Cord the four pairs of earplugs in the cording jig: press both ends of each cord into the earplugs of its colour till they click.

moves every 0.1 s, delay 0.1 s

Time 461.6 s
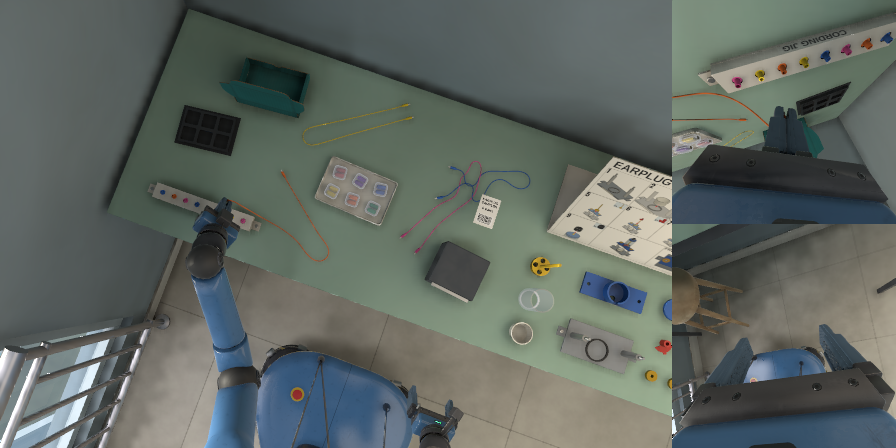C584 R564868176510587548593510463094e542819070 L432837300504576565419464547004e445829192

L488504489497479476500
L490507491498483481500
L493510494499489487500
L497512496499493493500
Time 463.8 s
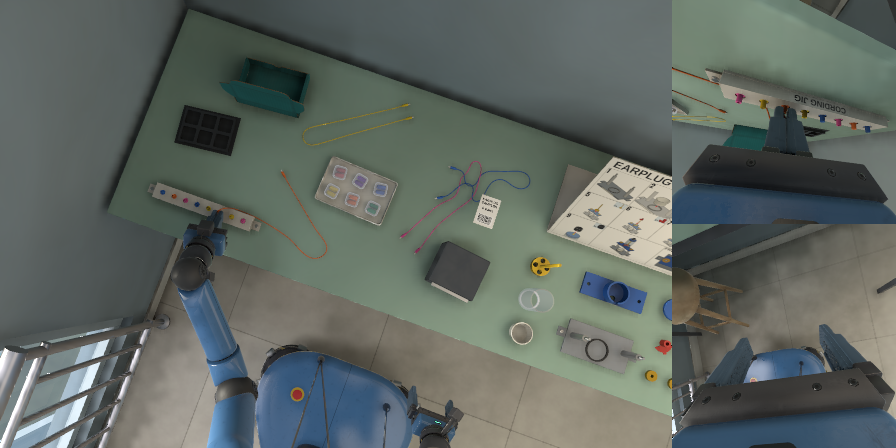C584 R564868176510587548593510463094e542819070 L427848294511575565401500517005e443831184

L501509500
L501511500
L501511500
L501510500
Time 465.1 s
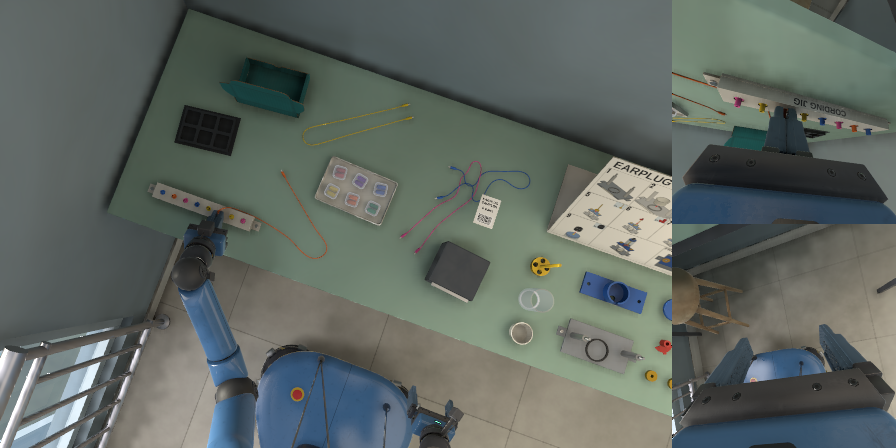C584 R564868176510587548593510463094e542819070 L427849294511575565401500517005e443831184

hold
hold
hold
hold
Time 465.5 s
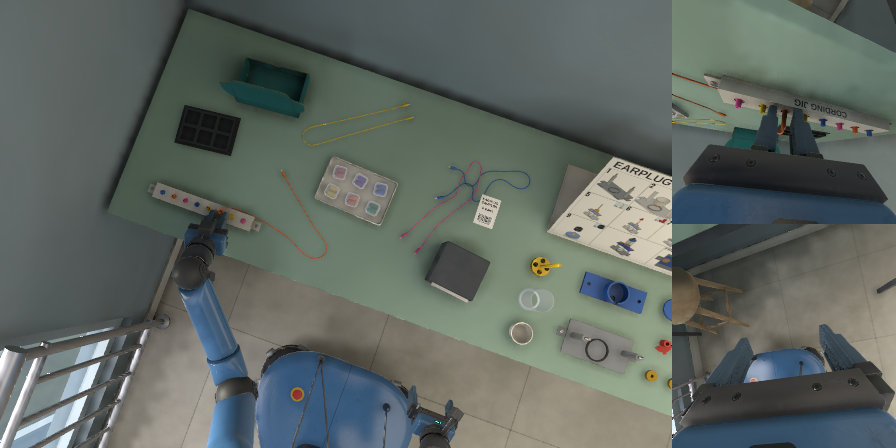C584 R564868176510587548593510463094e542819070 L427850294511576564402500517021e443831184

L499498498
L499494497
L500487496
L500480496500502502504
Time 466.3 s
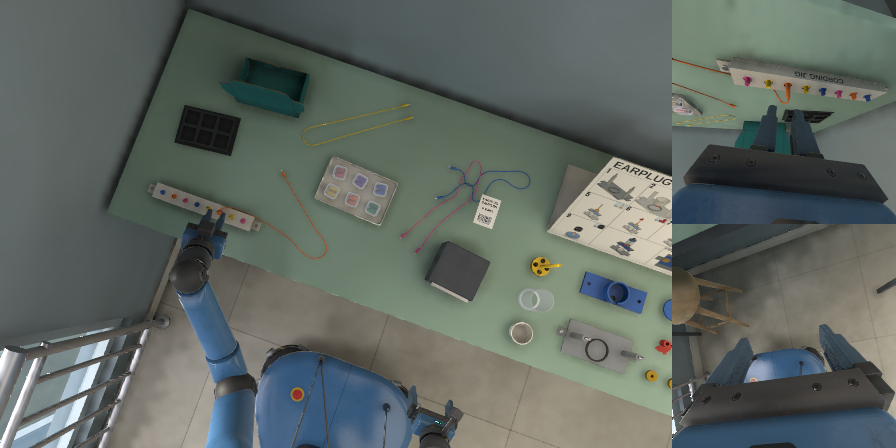C584 R564868176510587548593510463094e542819070 L428836293508576565405485528029e443830187

L516484512500521527500
L518492515500522528505
L519498517499523529500
L519502518498523529504
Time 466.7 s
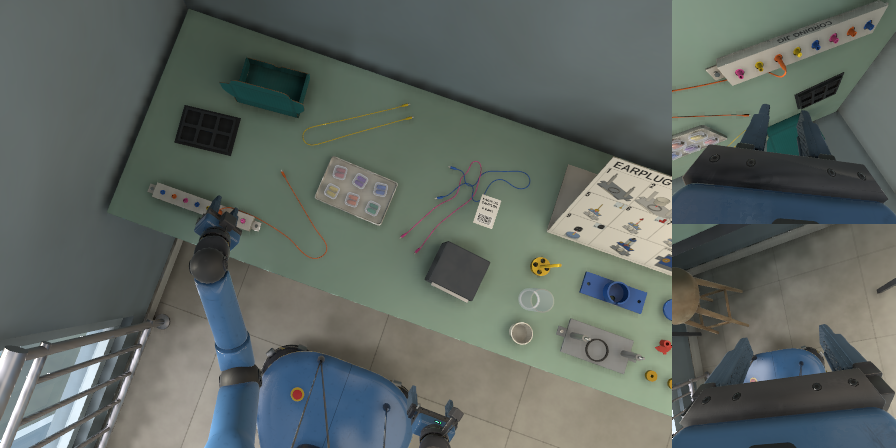C584 R564868176510587548593510463094e542819070 L436830299497577564433451556040e446828193

L520504519497523528500
L520504519497523528504
L521505518496523528500
L521506517495523528500
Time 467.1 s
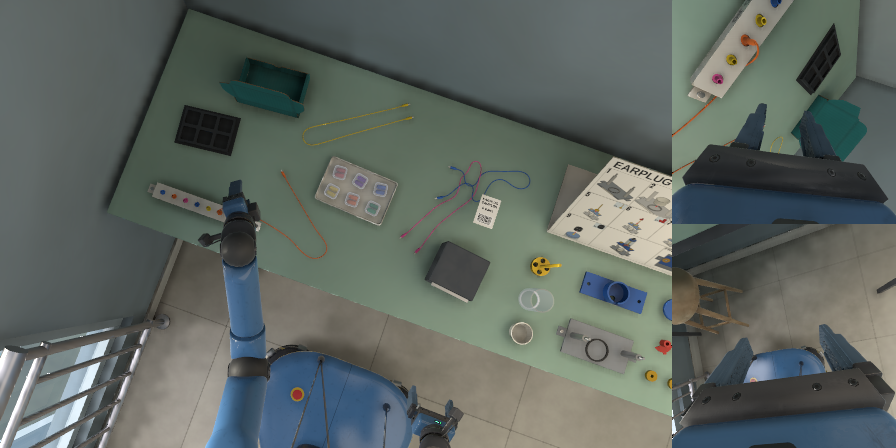C584 R564868176510587548593510463094e542819070 L445832307486576564483435574048e451826199

L520507517495523528500
L520507516495523528500
L521508515494523528500
L521509515493522529503
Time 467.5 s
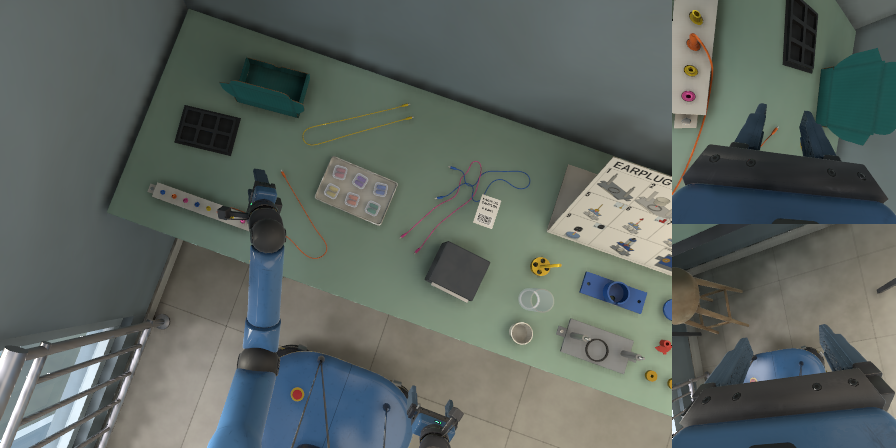C584 R564868176510587548593510463094e542819070 L454835314477573564537446575048e457823203

L520510515493522528500
L520513513492522527500
L518514511492520525500
L515514509493517522503
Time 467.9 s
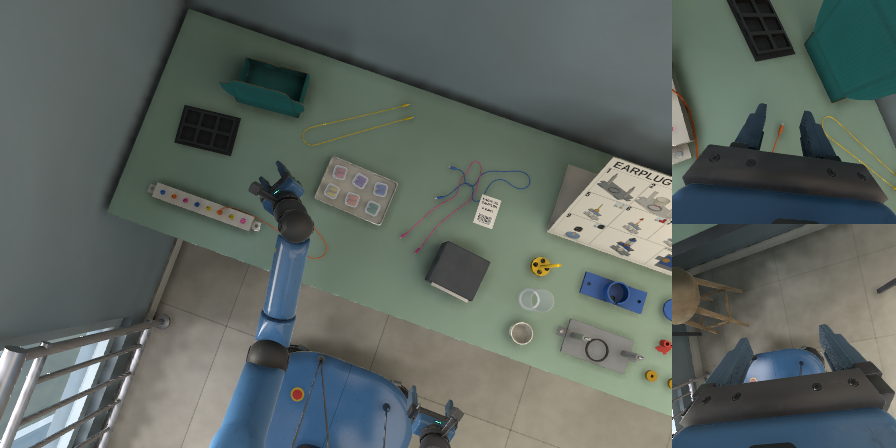C584 R564868176510587548593510463094e542819070 L463841321468569565577479560051e463821207

L511510507495512515500
L507507504497507509500
L503503501499503504500
hold
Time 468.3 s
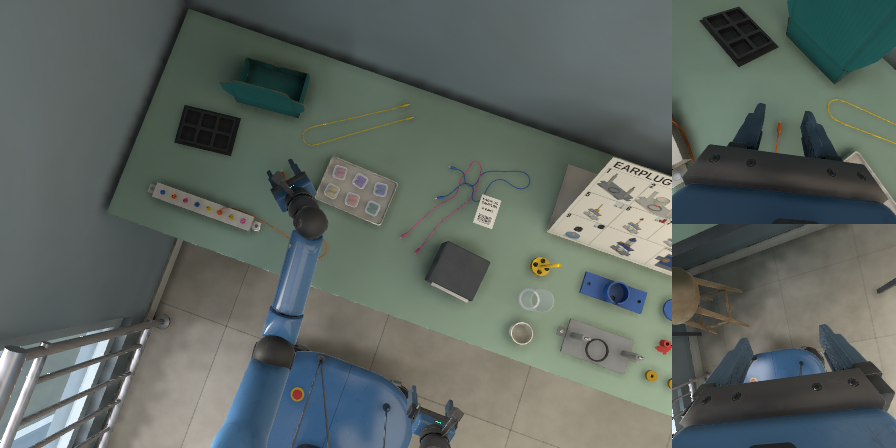C584 R564868176510587548593510463094e542819070 L467845323464566566588500548051e466819209

hold
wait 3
L499503500500500500493
L499506500500499500479
L499511500500497500500
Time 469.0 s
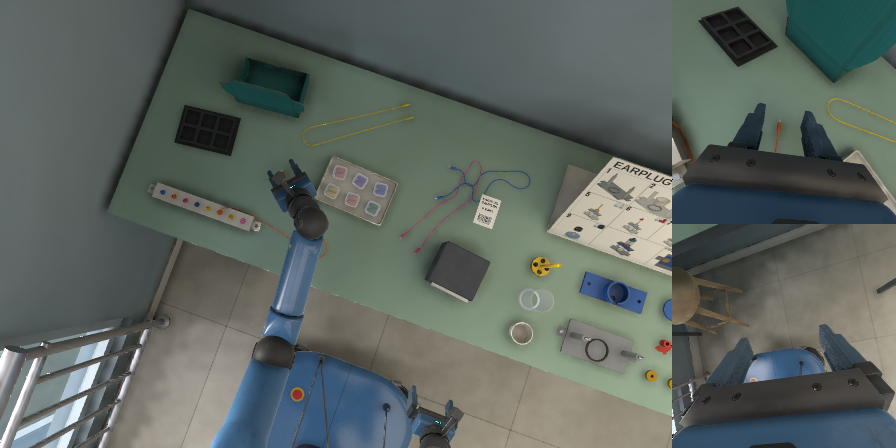C584 R564868176510587548593510463094e542819070 L467845323464566566588500548051e466819208

L499514500500496500483
L499515499
L500513500500499500500
L500511500500499500500
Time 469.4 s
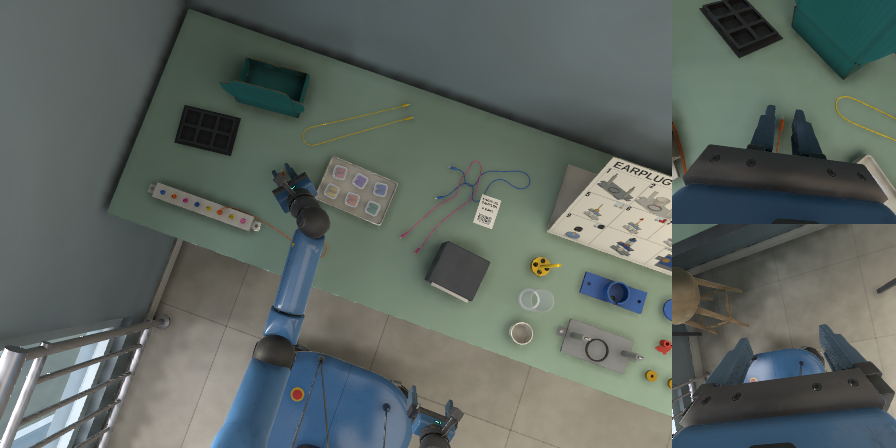C584 R564868176510587548593510463094e542819070 L467851323461566565586500551025e467819209

L500508500
L500506499
L500503500
hold
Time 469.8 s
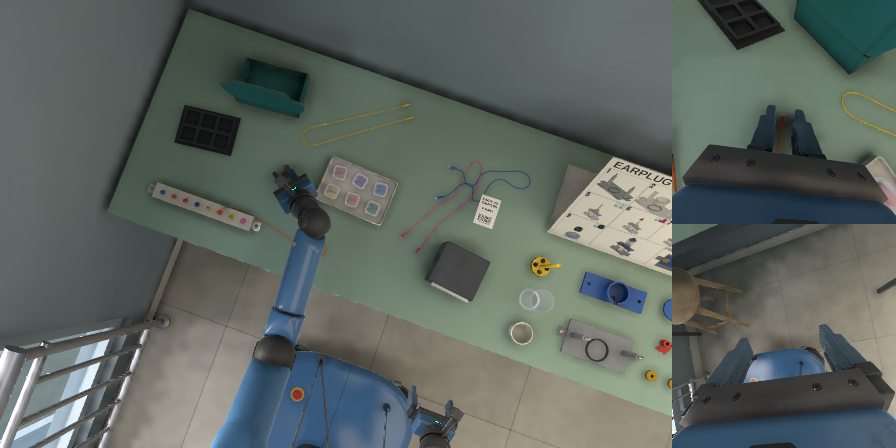C584 R564868176510587548593510463094e542819070 L467855323461566564585500552025e467819209

hold
L500503500499500500474
hold
hold
hold
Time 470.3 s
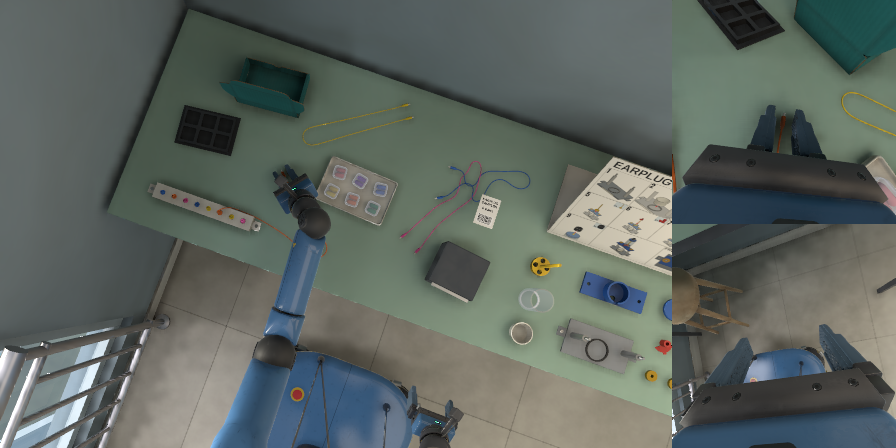C584 R564868176510587548593510463094e542819070 L467855323461566565586500552019e467818209

hold
hold
hold
hold
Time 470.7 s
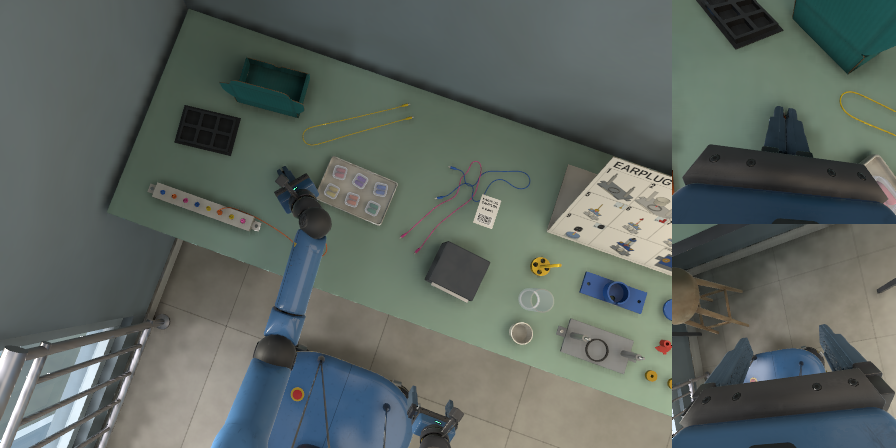C584 R564868176510587548593510463094e542819070 L467855323461566565586500552005e467818209

L498503499
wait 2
L498499499
L497495499500499499500
L495486500501497496500
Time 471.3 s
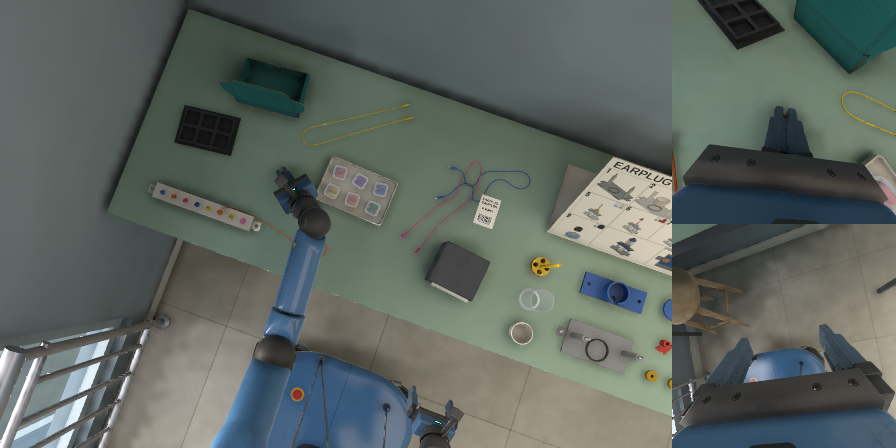C584 R564868176510587548593510463094e542819070 L467854323461566564585500552005e467819209

L491478500503494493500
L483474500505489487500
L477475499507484481500
L472478498508481477500
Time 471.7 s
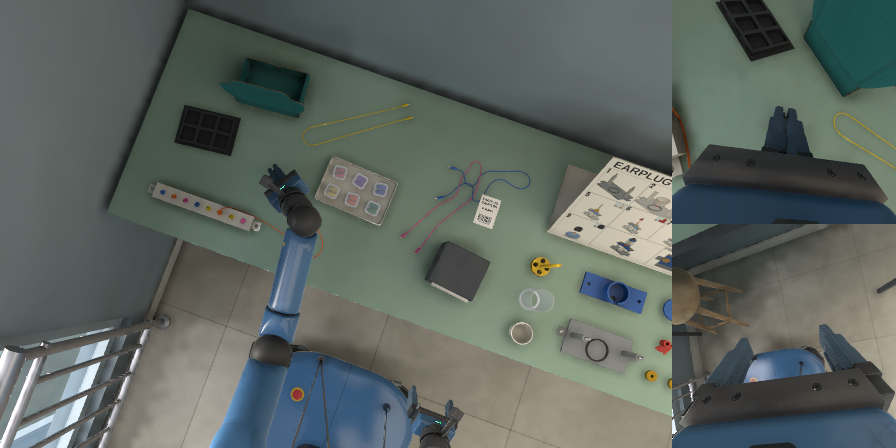C584 R564868176510587548593510463094e542819070 L461845323463568563577484562005e465819209

L469483497508480475500
L468488496507479474500
L469493495507479474500
L469496494507479474500
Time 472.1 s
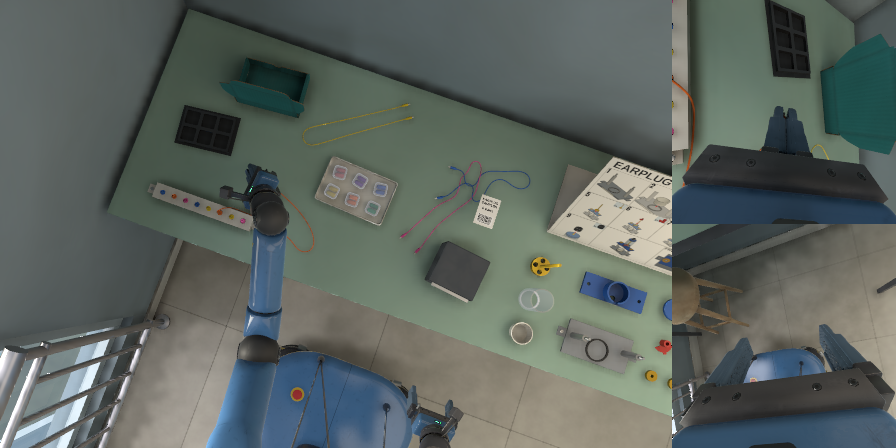C584 R564868176510587548593510463094e542819070 L448838322472574561541452577005e458819210

L468498493506479474500
L468499493505479474500
L468500492504478475500
L468500491504478475500
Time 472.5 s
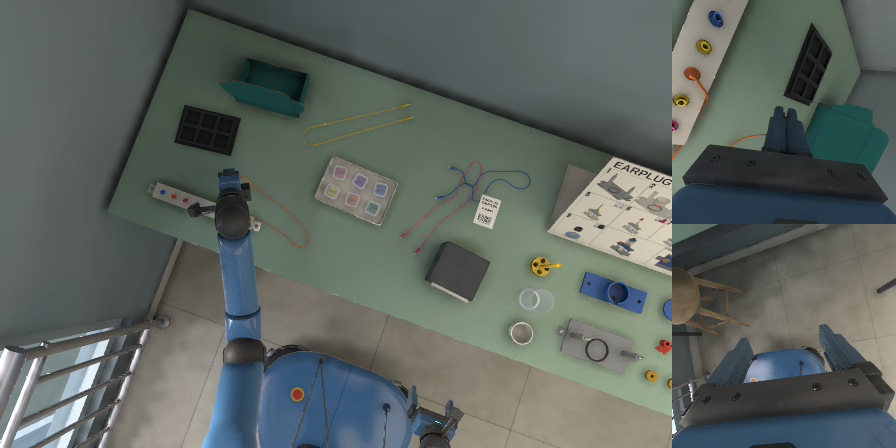C584 R564868176510587548593510463094e542819070 L433838319482578560492438578005e450820209

L468501490504478474500
L468501489504478474500
L469500489503478474500
L469500489502478474500
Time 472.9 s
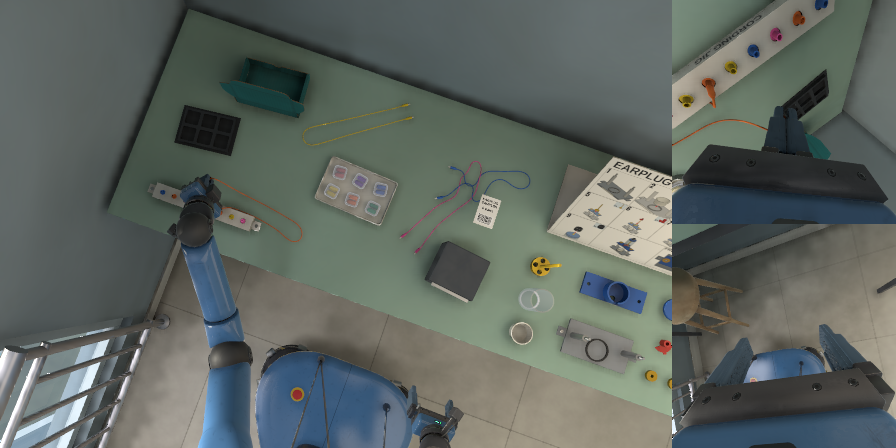C584 R564868176510587548593510463094e542819070 L419838314493579561444447563005e441821207

L468500488502478474500
L469500487502479474500
L470501487501479475500
L473503489500481478500
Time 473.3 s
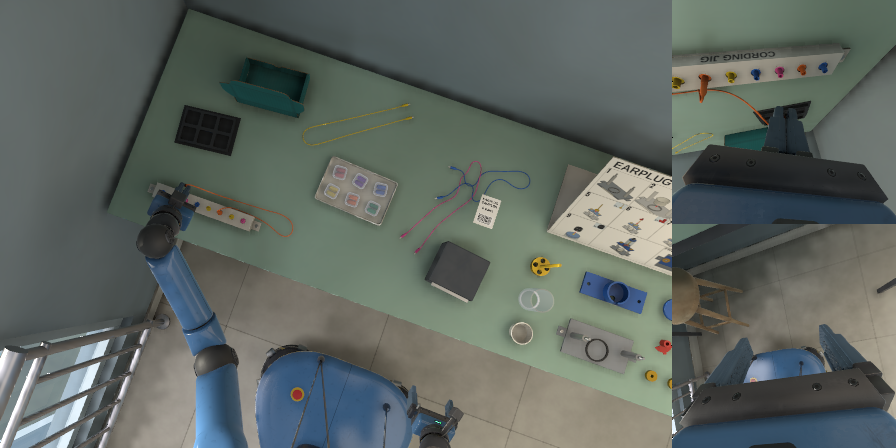C584 R564868176510587548593510463094e542819070 L405838309505578562411475538005e433821204

L478506491501485481500
L486510493501490487500
L492512496500494493500
L497511498
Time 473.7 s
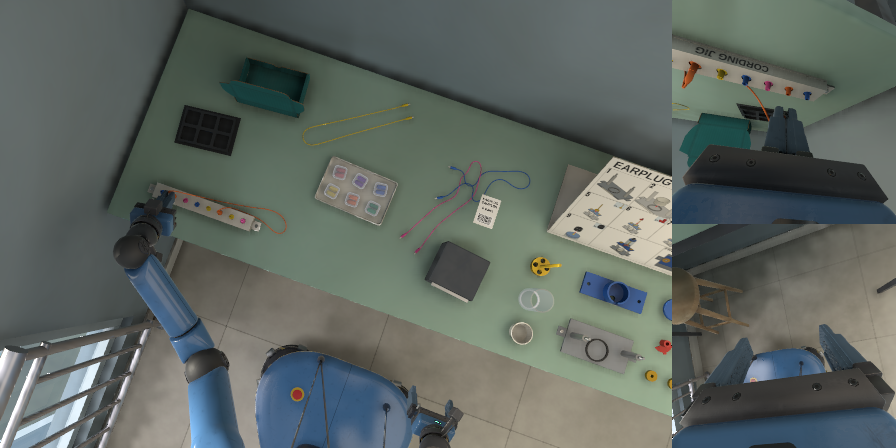C584 R564868176510587548593510463094e542819070 L397841305511576564402499518005e428821201

L499507499
L500503500
hold
hold
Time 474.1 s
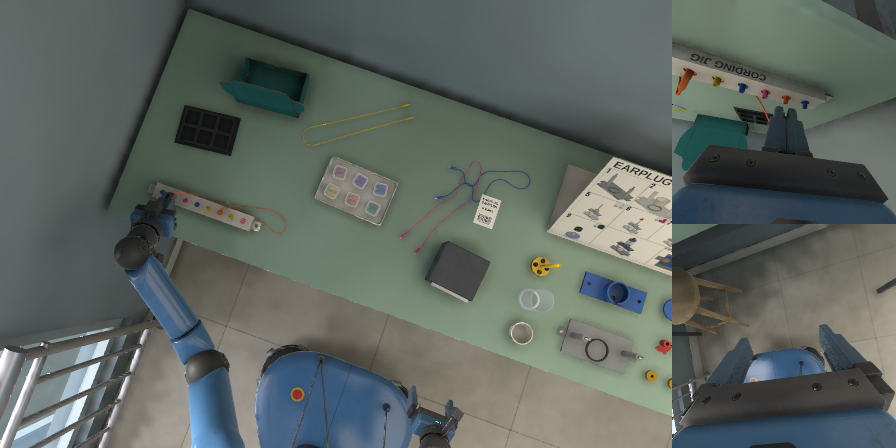C584 R564868176510587548593510463094e542819070 L396844305511576564401500517005e428822200

hold
L500502500
L500505500
L500507499
L500508499
L500509500
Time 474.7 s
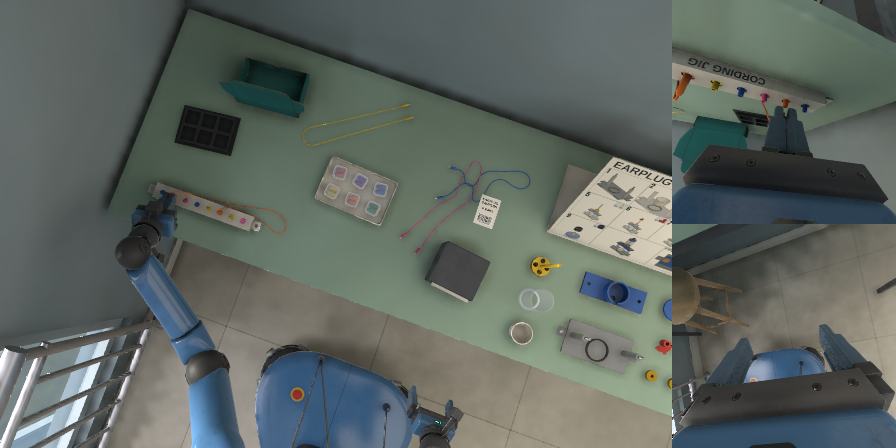C584 R564868176510587548593510463094e542819070 L396846305511576564401500517005e428822200

L500509500
L500510499
L500512498
L500513498
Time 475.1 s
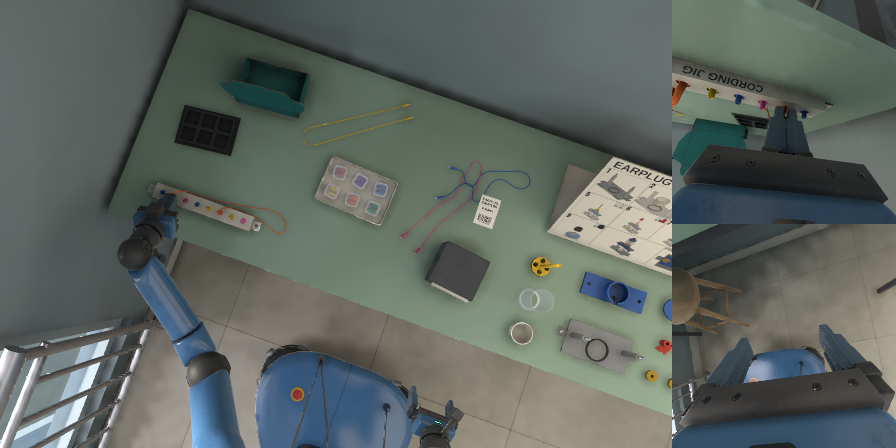C584 R564868176510587548593510463094e542819070 L396849305511575565401499517005e428822199

L500513499
hold
hold
L500509499
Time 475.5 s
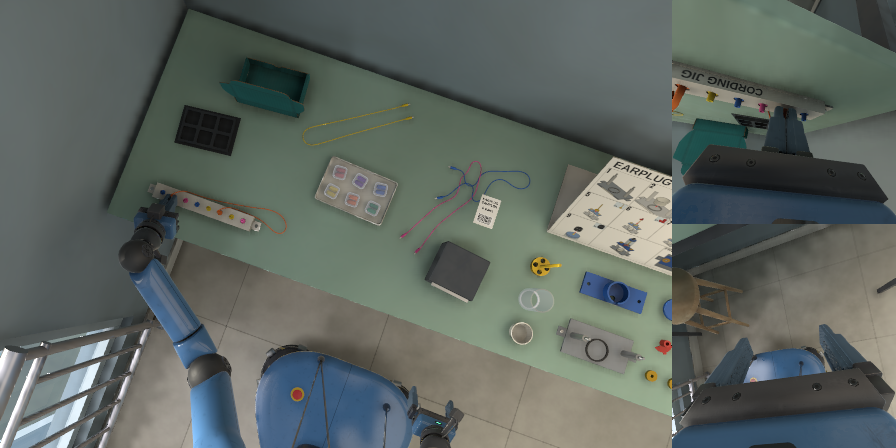C584 R565868176510587549593510463094e542819070 L396849305511574567401499517005e429823198

L500507499
L500504500
L500502499497500500516
L500501499
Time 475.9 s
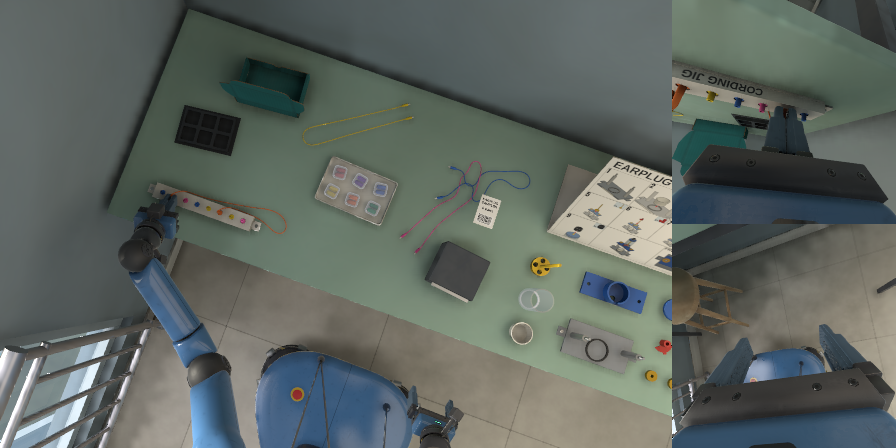C584 R564868176510587548593510463094e542819070 L396849305511575566401500517005e428823199

L500501499499500500500
hold
hold
hold
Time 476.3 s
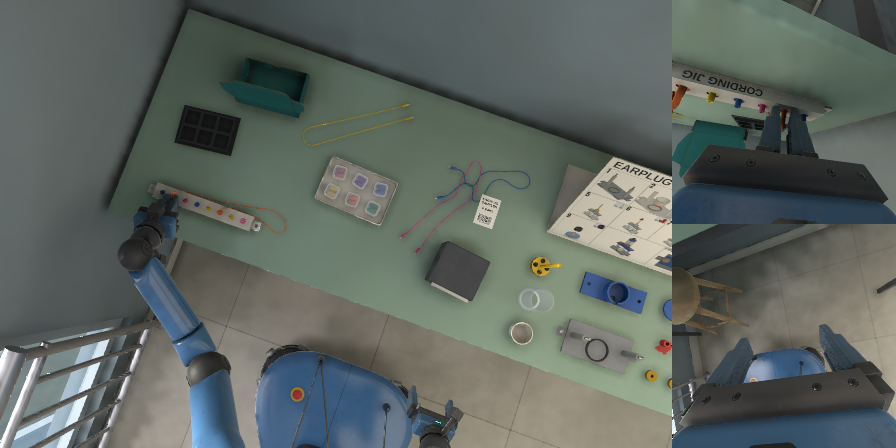C584 R564868176510587548593510463094e542819070 L396850305511576565401500517020e428823199

hold
L500498499
L500496498
L499490496
L499483495500500500509
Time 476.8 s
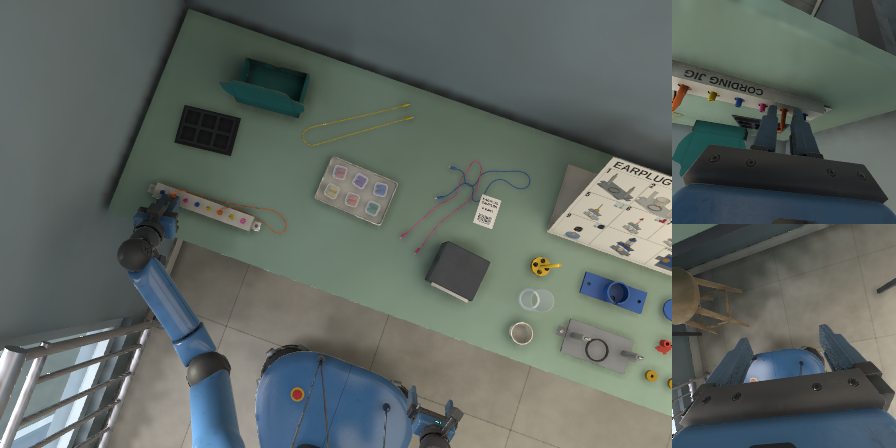C584 R564868176510587548593510463094e542819070 L396849304511576564401500517021e428823199

L499477493
L499473493500500500522
L500473496
L500477499500500500519
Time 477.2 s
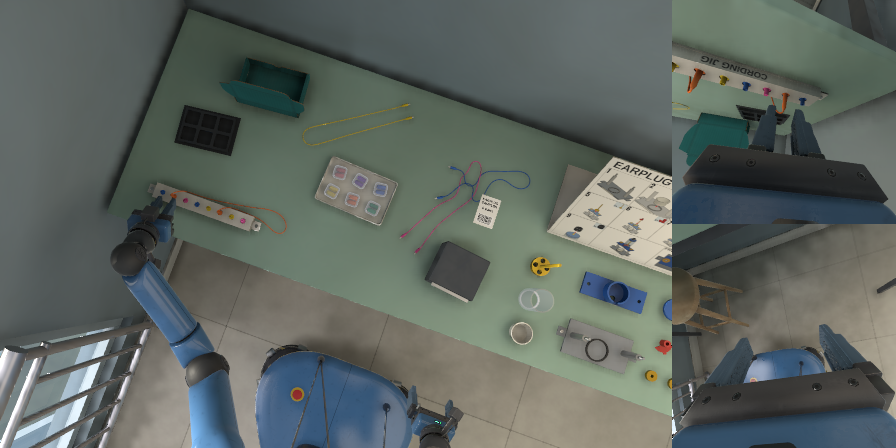C584 R564868176510587548593510463094e542819070 L396839301511576564401500517031e428822199

L501485503
L501492505
L500497504
L500499501
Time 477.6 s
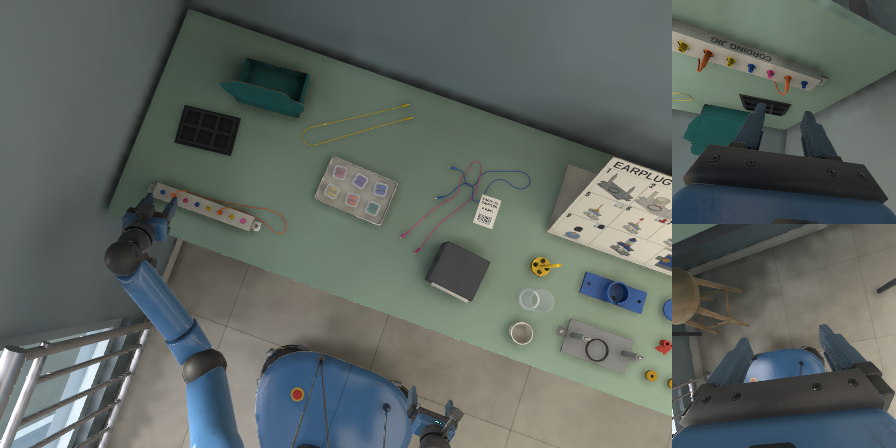C584 R564868176510587548593510463094e542819070 L396832302511576564401500517050e426821201

hold
hold
hold
B504497495
B512492487
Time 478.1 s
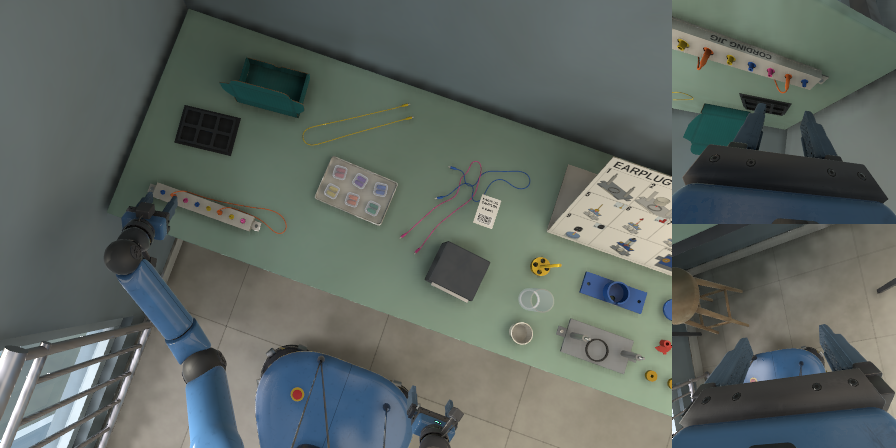C584 R564868176510587548593510463094e542819070 L396832302511576564401500517050e426820201

B521486478
B528481471
B533477465
B536475461
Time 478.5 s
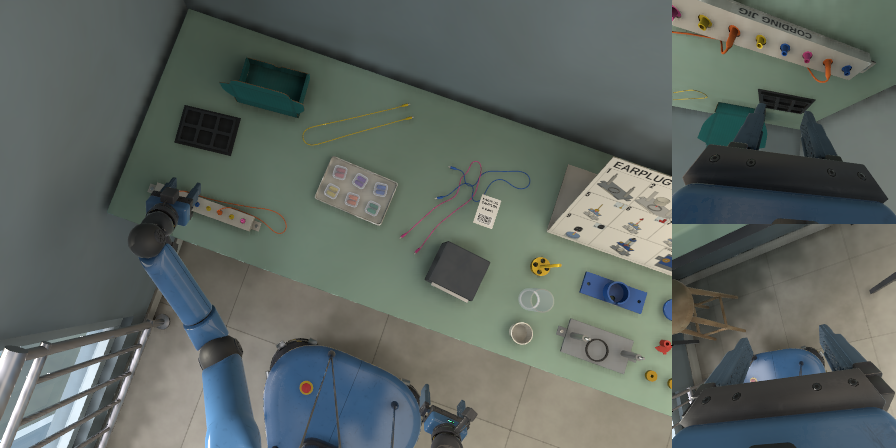C584 R575868177513587548590509458094e547819072 L415832313515576564403500523050e439820211

B536475460
B535476462
B531478465
B527482470
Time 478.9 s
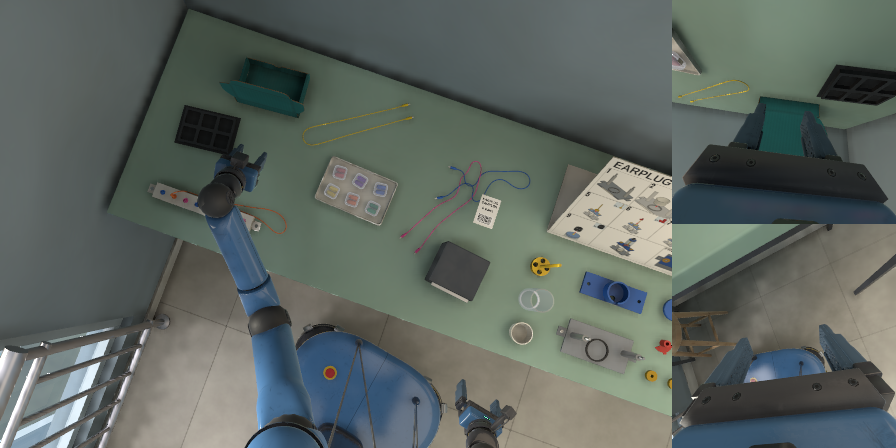C584 R598868178518587546584510447094e557819077 L455832333522576561406500535050e467820228

B520487477
B513492486
hold
hold
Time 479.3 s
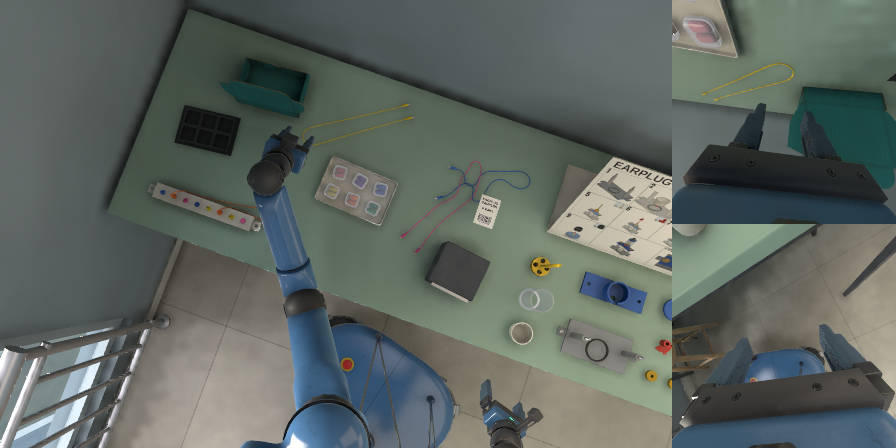C584 R612868177521587544580510441094e563819080 L481832342526576559409500541050e484820237

hold
hold
hold
B500500500
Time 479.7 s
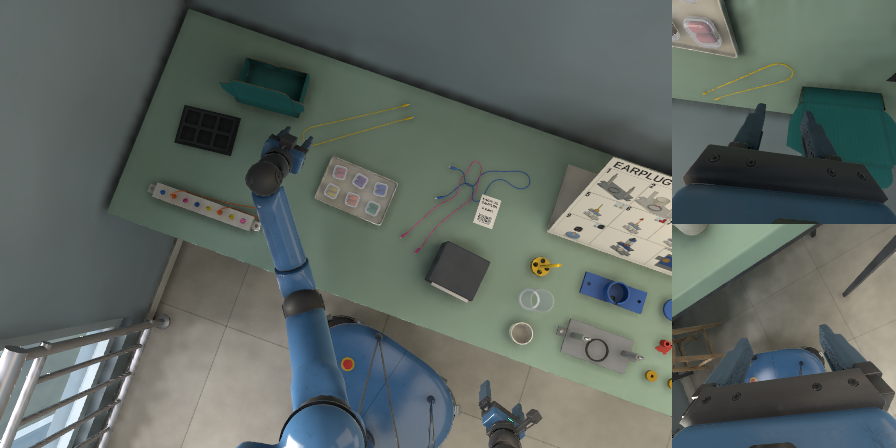C584 R611868177522587544580510441094e563819080 L479832341527576560409500541050e484820236

L504500500499498497500
L508501500497495494500
L516502502493490489500
L524503504490485484500
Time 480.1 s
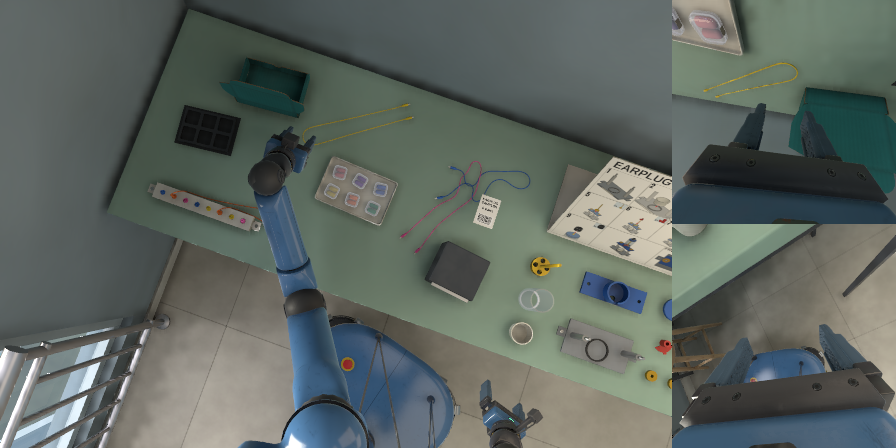C584 R611868177522587544580510441094e563819080 L482832342528576559408505538050e484820237

L531503506488481480500
L534504508487479477500
L534504509486478477500
L533503510485477477500
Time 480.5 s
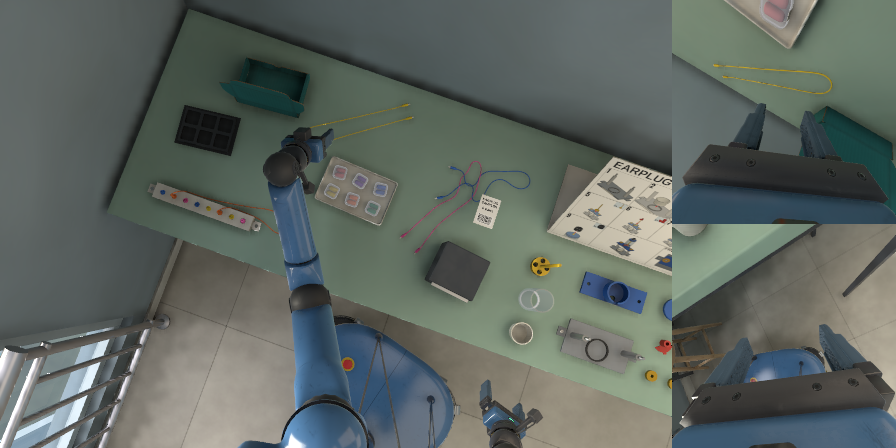C584 R611868177522587544580510441094e563819080 L493834344534577554406532513050e488819240

L534502512484477477500
L534502512484477477500
L533502512483477478500
L533502512483477479500
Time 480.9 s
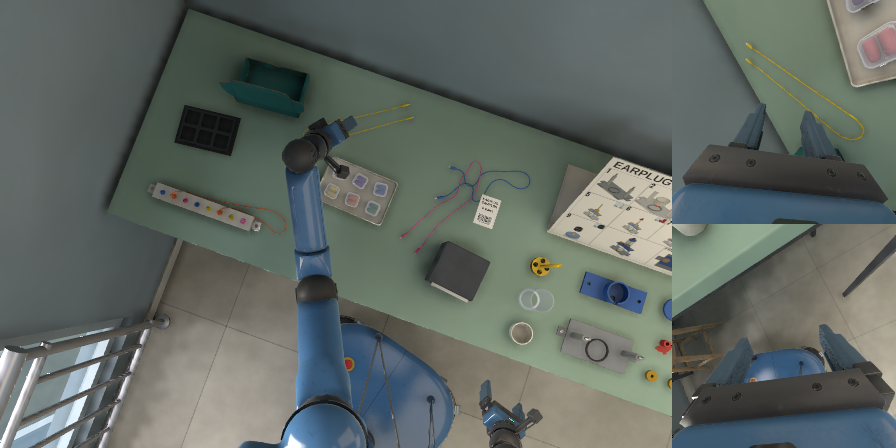C584 R611868177522587544580510441094e563819080 L509835349544575549429563467050e492816245

L533501512483478479500
L532502511482477479500
L532501510481477479500
L532502510481477480500
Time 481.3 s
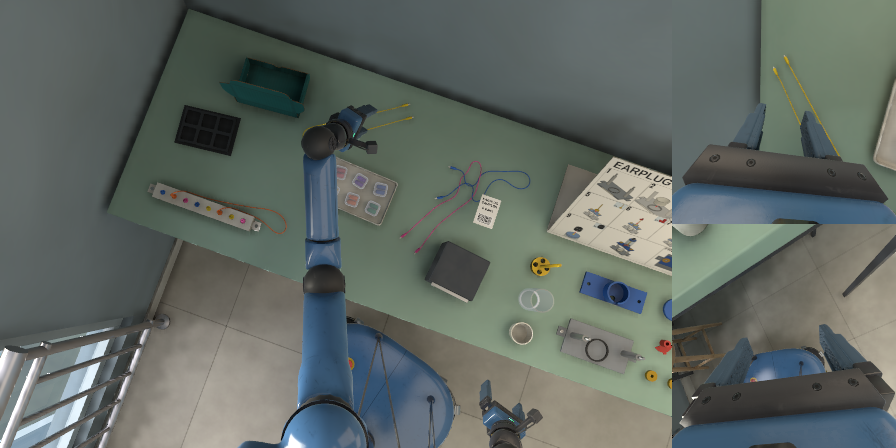C584 R611868177522587544580510441094e563819080 L524836355551573545469565430050e496811250

L532503509481477480500
L532504509480478480500
L531508508480478481500
L530510507480478482500
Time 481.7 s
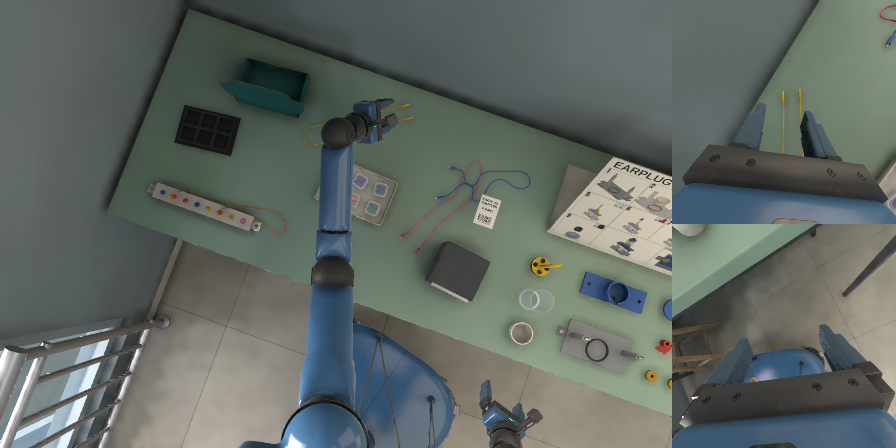C584 R611868177522587544580510441094e563819080 L539838359558570542514542411050e501806255

L527512504481479483500
L522511503484482486500
L516509502489488490500
L509505502493492494500
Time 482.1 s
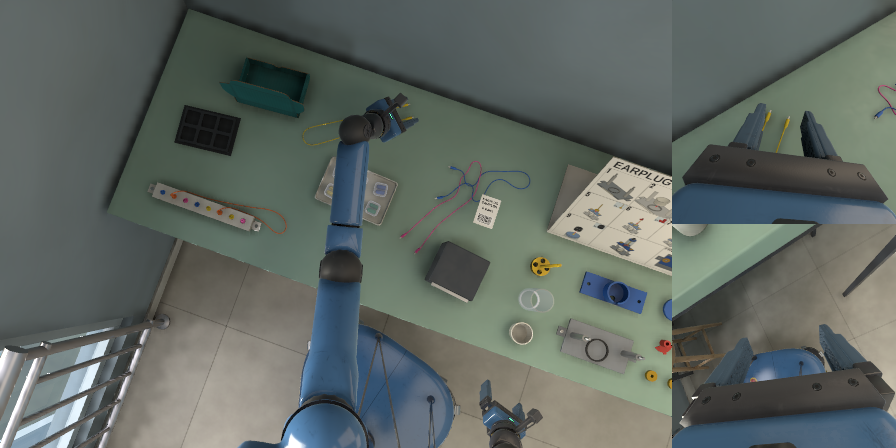C584 R611868177522587544580510441094e563819080 L551843361562567541549508413050e505803257

L504503501
hold
hold
hold
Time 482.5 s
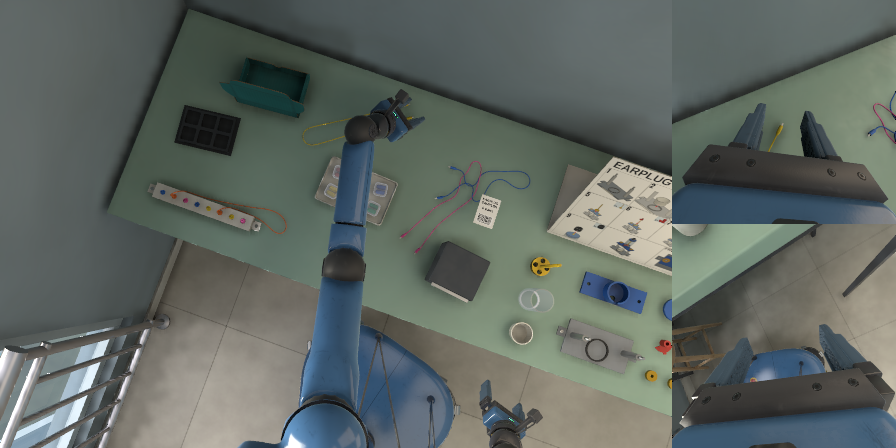C584 R611868177522587544580510441094e563819080 L553845362563566542555500417050e506802258

L499502499500500500494
L499505499500499500482
L498510500
L498514500500499500482
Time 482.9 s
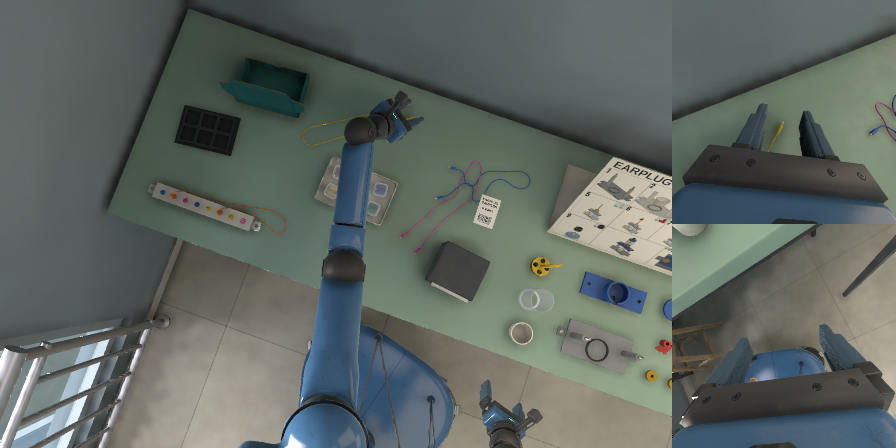C584 R611868177522587544580510441094e563819080 L553847361562566542556500417039e506803257

L499515499
L499514499
L499511500
L500508500
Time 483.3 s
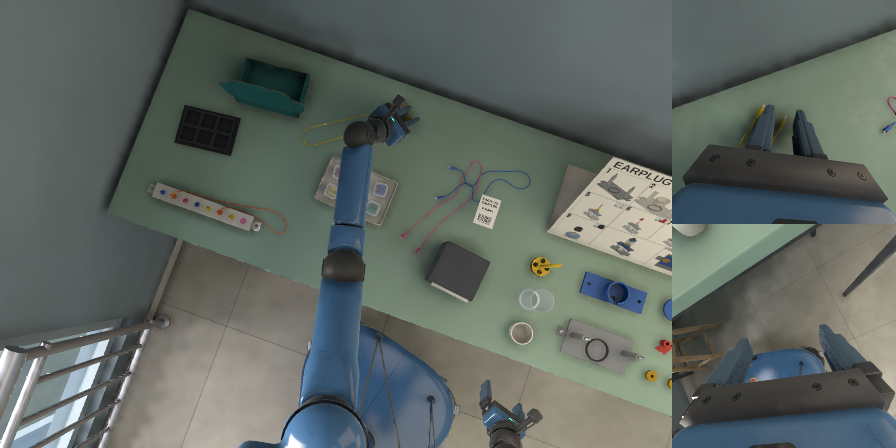C584 R611868177522587544580510441094e563819080 L552853361562566542556500417028e506803258

L500505500
L500503500
hold
hold
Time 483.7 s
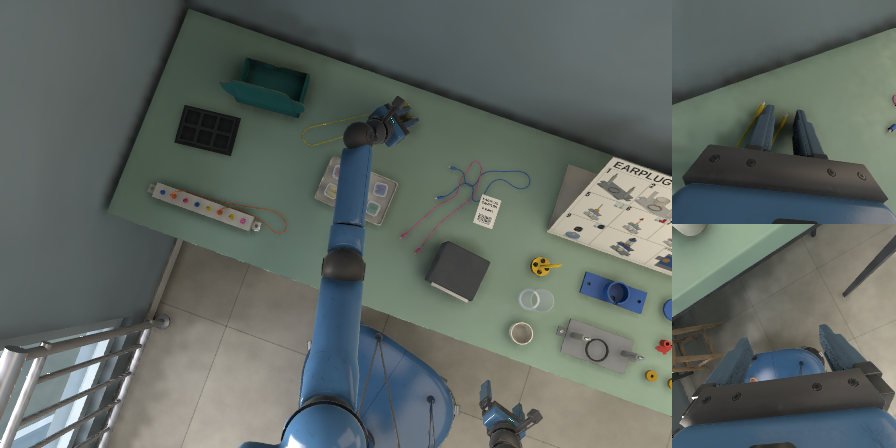C584 R611868177522587544580510441094e563819080 L552855361562566543556500417028e506802258

L500502500500500500472
hold
hold
hold
hold
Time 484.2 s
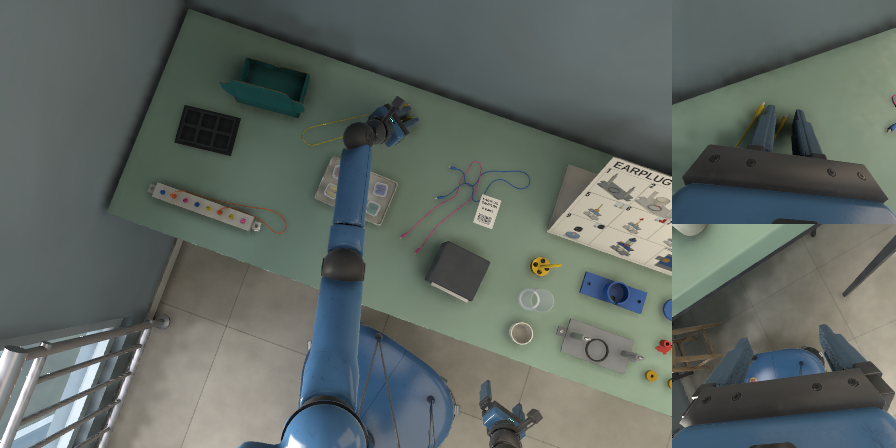C584 R611868177522587544580510441094e563819080 L553855361563565542556500417018e506802258

hold
hold
hold
L500499500
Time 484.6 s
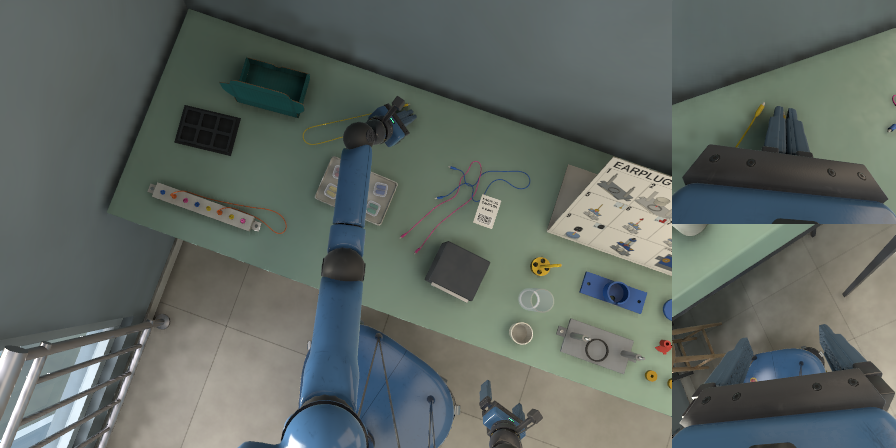C584 R611868177522587544580510441094e563819080 L552855361563565543556500417005e506802258

L499494500500500501500
L494485499503503502500
L487479497506507504500
L477476493510511508500
